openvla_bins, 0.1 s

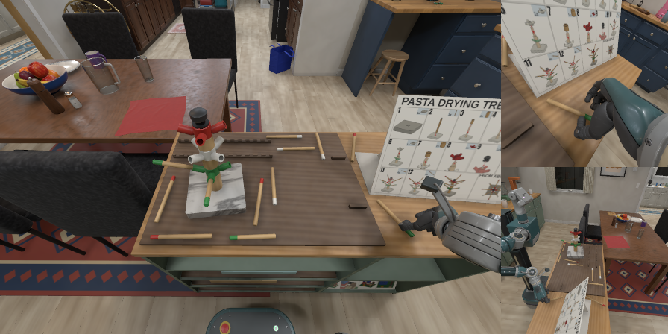R 434 143 519, -14 36 92, 92 -30 25, 20, tips 16 20 107, 18 67 108, 6 43 74, -10 40 66, -21 39 59. Base. Head 0 50. Camera 535, 0 -64 -77

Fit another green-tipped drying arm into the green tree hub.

128 129 129 128 128 128 43 128 126 128 128 127 127 128 128 127 128 128 127 128 128 127 128 128 128 128 128
